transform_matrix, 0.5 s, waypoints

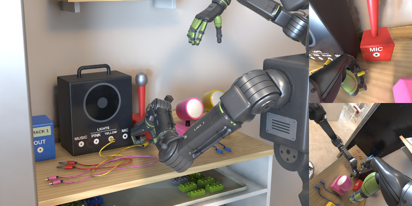R 496 1 413, 6 3 -100, -5 100 3, 96, tips 15 -12 123, 21 106 124, 4 106 126, -12 107 121, -28 104 102. L 639 179 10, 17 -31 -93, -90 -44 -1, 12, tips 18 -28 106, 18 -67 108, 6 -43 74, -10 -40 66, -21 -39 59. Base. Camera -811 1146 627, 80 -55 -25, -57 -82 0
right matrix: -0.997 -0.053 0.061 0.496 -0.051 0.998 0.030 0.001 -0.062 0.027 -0.998 0.413; gripper: 0.096; thumb: 0.015 -0.012 0.123; index: 0.021 0.106 0.124; middle: 0.004 0.106 0.126; ring: -0.012 0.107 0.121; little: -0.028 0.104 0.102
left matrix: 0.410 -0.897 0.167 0.639 -0.840 -0.443 -0.315 0.179 0.356 -0.011 -0.934 0.010; gripper: 0.012; thumb: 0.018 -0.028 0.106; index: 0.018 -0.067 0.108; middle: 0.006 -0.043 0.074; ring: -0.010 -0.040 0.066; little: -0.021 -0.039 0.059
base: 0.000 0.000 0.000

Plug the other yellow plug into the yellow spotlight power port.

right matrix: -0.997 -0.053 0.061 0.496 -0.051 0.998 0.029 0.000 -0.062 0.026 -0.998 0.413; middle: 0.004 0.107 0.126; little: -0.028 0.104 0.103
left matrix: 0.415 -0.895 0.166 0.639 -0.838 -0.447 -0.314 0.182 0.355 -0.009 -0.935 -0.005; gripper: 0.013; index: 0.017 -0.067 0.108; ring: -0.010 -0.040 0.065
